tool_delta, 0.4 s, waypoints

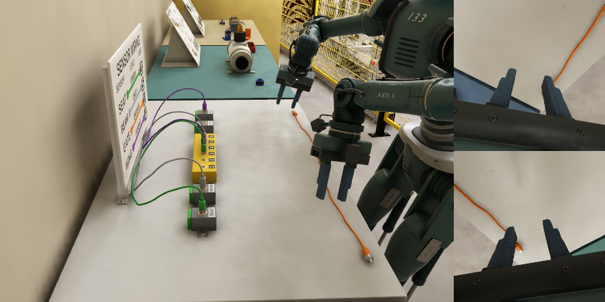R 199 475 1297, -19 94 28, -96 -23 14, 40. L 221 471 733, -16 94 -30, 95 22 20, 40. Base. Camera 568, 0 45 89, 100 0 0

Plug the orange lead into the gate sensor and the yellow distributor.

R440444524506468457500 L455560520494468545500 B500500500
